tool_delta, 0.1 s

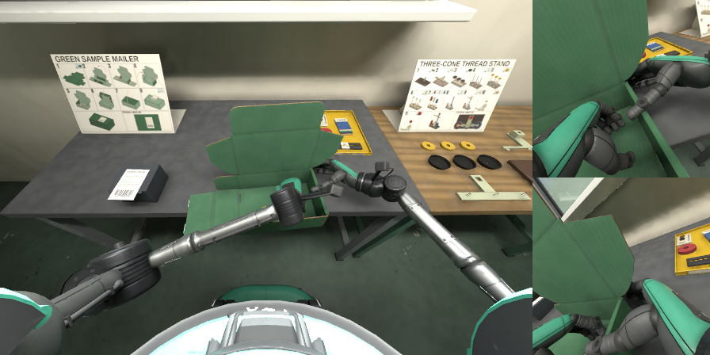R 146 463 348, -91 41 -9, -11 -2 99, 96, tips 40 -11 121, 21 101 125, 4 101 125, -12 102 121, -28 101 104. L 109 498 283, 34 94 5, 12 0 -99, 44, tips 15 -17 125, 21 -76 126, 4 -77 125, -13 -77 122, -28 -79 109. Base. Head 0 47. Camera 1305, 0 80 60, 100 0 0

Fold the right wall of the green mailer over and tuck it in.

R490496517497498496487t456507500i500500500m500500500r500499500l500500500 L500498500499500501499t500500500i500500500m500500501r500499500l500500500 B500500500 E500500
